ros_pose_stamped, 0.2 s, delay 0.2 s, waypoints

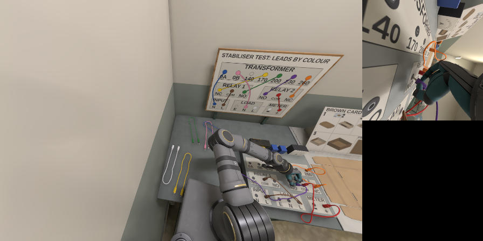R 308 -369 66, -66 -49 -57, 60 -80 0, 2, tips 17 28 90, 16 48 92, 5 38 53. Base. Camera 14 179 765, 62 17 -77, 26 -97 0
pose: {position: {x: 0.3080, y: -0.3690, z: 0.0663}, orientation: {x: 0.842, y: 0.280, z: -0.438, w: 0.145}}
gripper: {position: 0.0023}
thumb: {thumb_x: 0.0168, thumb_y: 0.0279, thumb_z: 0.0901}
index: {index_x: 0.0156, index_y: 0.0477, index_z: 0.0921}
middle: {middle_x: 0.0055, middle_y: 0.0379, middle_z: 0.0528}
base: {forward: 0.0000, left: 0.0000, turn_left: 0.000}

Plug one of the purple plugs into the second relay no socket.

pose: {position: {x: 0.3150, y: -0.3650, z: 0.0661}, orientation: {x: 0.842, y: 0.280, z: -0.438, w: 0.144}}
gripper: {position: 0.0000}
thumb: {thumb_x: 0.0172, thumb_y: 0.0354, thumb_z: 0.0866}
index: {index_x: 0.0170, index_y: 0.0398, index_z: 0.0874}
base: {forward: 0.0010, left: 0.0002, turn_left: 0.000}
